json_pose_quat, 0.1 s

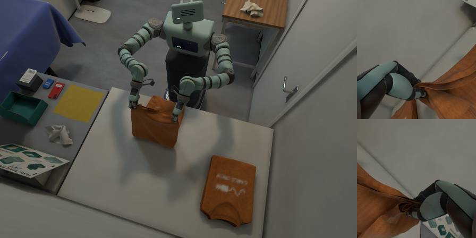R 736 -105 285, 34 0 -94, 94 0 34, 0, tips 13 30 105, 17 42 105, 2 42 105. L 738 135 286, 35 0 -94, -94 0 -35, 0, tips 13 -30 106, 18 -42 105, 6 -43 106. Base. Camera 1178 291 1315, -40 -13 -91, -32 95 1
{"right": {"position": [0.736, -0.105, 0.285], "rotation": [0.123, 0.696, 0.696, 0.122], "gripper": 0.000, "thumb": [0.013, 0.030, 0.105], "index": [0.017, 0.042, 0.105], "middle": [0.002, 0.042, 0.105]}, "left": {"position": [0.738, 0.135, 0.286], "rotation": [0.123, -0.694, 0.698, -0.126], "gripper": 0.000, "thumb": [0.013, -0.030, 0.106], "index": [0.018, -0.042, 0.105], "middle": [0.006, -0.043, 0.106]}, "base": [0.000, 0.000, 0.000]}

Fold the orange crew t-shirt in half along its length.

{"right": {"position": [0.725, -0.107, 0.276], "rotation": [0.135, 0.694, 0.694, 0.135], "thumb": [0.016, 0.058, 0.092], "index": [0.016, 0.025, 0.097], "middle": [0.004, 0.035, 0.101]}, "left": {"position": [0.726, 0.134, 0.277], "rotation": [0.137, -0.692, 0.695, -0.137], "thumb": [0.015, -0.060, 0.092], "index": [0.016, -0.024, 0.097], "middle": [0.005, -0.034, 0.101]}}
